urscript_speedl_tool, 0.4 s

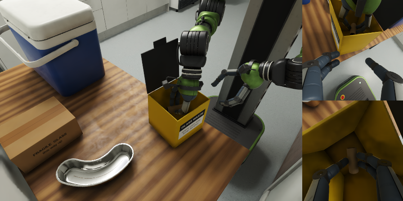R 83 526 472, -24 97 10, -18 -15 97, 19, tips 0 -18 144, 12 18 146, -12 19 146. L 236 482 499, -71 70 2, -21 -23 95, 62, tips 0 40 145, 12 -39 146, -12 -39 146. Camera 632, -1 72 69, 100 2 0

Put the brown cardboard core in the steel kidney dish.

speedl(in_tool([0.100, -0.010, -0.164, 0.22, 0.04, -0.09]), a=5) # right
rq_move(246) # right
set_thumb([0.000, 0.000, 0.000]) # right
set_index([0.000, 0.000, 0.000]) # right
set_middle([0.000, 0.000, 0.000]) # right
speedl(in_tool([0.001, 0.001, -0.003, 0.01, 0.00, 0.01]), a=5) # left
rq_move(130) # left
set_thumb([0.000, 0.000, 0.000]) # left
set_index([0.000, 0.000, 0.000]) # left
set_middle([0.000, 0.000, 0.000]) # left
